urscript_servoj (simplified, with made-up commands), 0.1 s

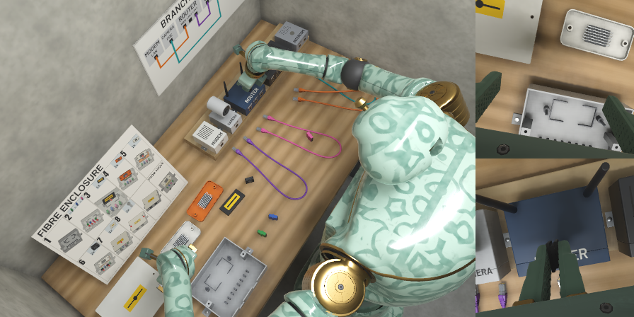R joints 57 24 -44 68 70 -99 55, 626 -242 129, 33 0 -94, 2 -100 0, 10. L joints 106 77 -123 117 -128 69 -153, 418 385 157, 27 0 -96, 0 -100 0, 110. Torso joints 423. Base. Camera 40 400 1303, 34 -30 -89, -81 -58 -11
right: servoj([0.9916, 0.4254, -0.7758, 1.1928, 1.2246, -1.7224, 0.9680])
right: rq_move(232)
left: servoj([1.8571, 1.3391, -2.1525, 2.0488, -2.2362, 1.2093, -2.6681])
left: rq_move(0)
set_torso([0.423])
set_base([0.000, 0.000, 0.0000])

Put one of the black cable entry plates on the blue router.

right: servoj([0.9683, 0.4093, -0.7858, 1.1412, 1.1636, -1.6369, 0.9356])
right: rq_move(238)
left: servoj([1.8569, 1.3396, -2.1524, 2.0484, -2.2350, 1.2086, -2.6693])
set_base([0.000, 0.000, 0.0002])
